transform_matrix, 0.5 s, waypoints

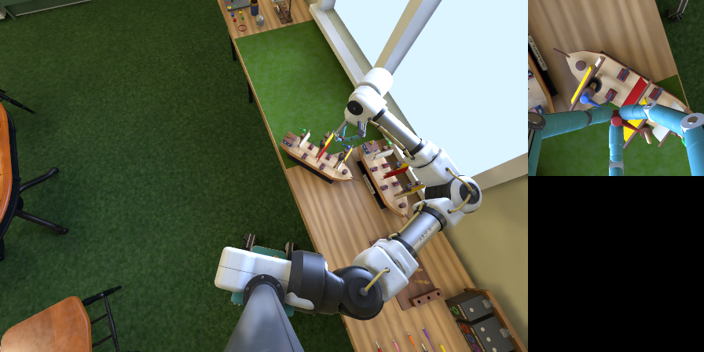R 570 -201 363, 0 0 -100, 37 93 0, 8, tips 0 -11 200, 10 5 200, -8 5 200. Base. Camera 33 2 1193, 35 8 -93, 21 -98 -1
matrix: -0.930 0.367 -0.004 0.570 0.367 0.930 0.001 -0.201 0.004 -0.001 -1.000 0.363; gripper: 0.008; thumb: 0.000 -0.011 0.200; index: 0.010 0.005 0.200; middle: -0.008 0.005 0.200
base: 0.000 0.000 0.000

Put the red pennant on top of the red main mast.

matrix: -0.954 0.301 0.003 0.618 0.301 0.954 0.001 -0.144 -0.002 0.002 -1.000 0.363; gripper: 0.000; thumb: 0.000 -0.006 0.199; index: 0.006 0.002 0.199; middle: -0.005 0.003 0.198
